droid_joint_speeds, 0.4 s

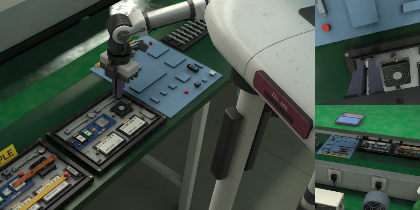R joints 33 96 -101 114 -90 78 -34, 654 173 34, 1 0 -100, -91 -42 -1, 6. Torso joints 580. Base. Camera -419 656 1040, 64 -38 -67, -44 -89 7

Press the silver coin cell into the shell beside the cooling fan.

[0.00, -0.01, -0.02, -0.01, -0.02, -0.01, 0.00, 1.00, 0.000, 0.000, 0.000, 0.000]
